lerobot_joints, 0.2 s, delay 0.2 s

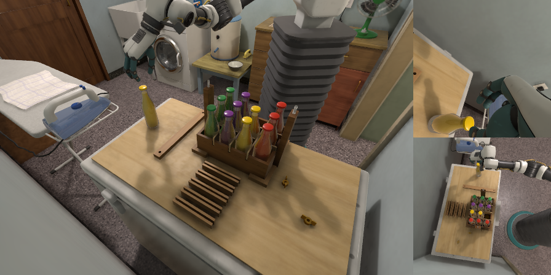R joints 30 60 67 27 -78 19, 409 -743 1108, -18 -14 -97, 70 -71 -2, 39, tips 14 20 124, 24 74 125, 6 74 125, -10 41 66, -22 39 60. Torso joints 448. Base. Camera 1053 -531 1425, -71 -1 -70, 2 100 -3
{"j1.pos": 29.9, "j2.pos": 60.1, "j3.pos": 66.8, "j4.pos": 26.7, "j5.pos": -77.9, "j6.pos": 18.9, "grip.pos": 41, "thumb_x.pos": 14.5, "thumb_y.pos": 19.9, "thumb_z.pos": 124.3, "index_x.pos": 23.7, "index_y.pos": 74.0, "index_z.pos": 125.3, "middle_x.pos": 6.1, "middle_y.pos": 73.8, "middle_z.pos": 124.8, "ring_x.pos": -9.8, "ring_y.pos": 40.6, "ring_z.pos": 66.4, "little_x.pos": -21.5, "little_y.pos": 39.0, "little_z.pos": 59.7, "t1.pos": 448.3, "forward.pos": 0.0, "left.pos": 0.0, "turn_left.pos": 0.0}

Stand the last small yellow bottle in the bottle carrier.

{"j1.pos": 29.7, "j2.pos": 57.0, "j3.pos": 59.8, "j4.pos": 18.4, "j5.pos": -74.7, "j6.pos": 26.2, "grip.pos": 41, "thumb_x.pos": 14.5, "thumb_y.pos": 20.2, "thumb_z.pos": 124.3, "index_x.pos": 23.8, "index_y.pos": 73.3, "index_z.pos": 125.4, "middle_x.pos": 6.1, "middle_y.pos": 73.9, "middle_z.pos": 124.8, "ring_x.pos": -9.9, "ring_y.pos": 40.7, "ring_z.pos": 66.4, "little_x.pos": -21.3, "little_y.pos": 38.9, "little_z.pos": 59.7, "t1.pos": 448.3, "forward.pos": 0.0, "left.pos": -0.1, "turn_left.pos": 0.0}
